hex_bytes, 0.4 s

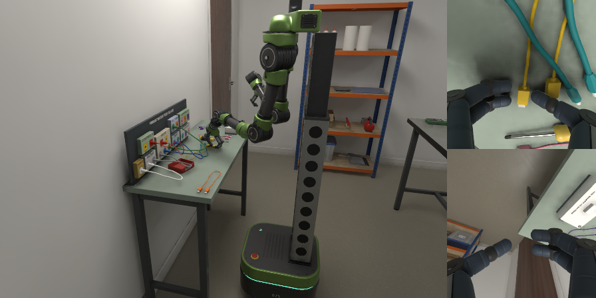R 257 492 2068, -2 95 30, -96 7 -29, 26, tips 0 -22 130, 12 21 131, -12 21 131. L -61 682 1725, 7 99 9, -80 0 60, 26, tips 0 22 129, 12 -21 131, -12 -21 130. Base. Camera 1544, 0 37 93, 100 0 0

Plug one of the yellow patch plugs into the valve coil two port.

800800800800800800CB080080080080080080080080080080B813814800800800C9A80080080080080D7FF800800800800800800
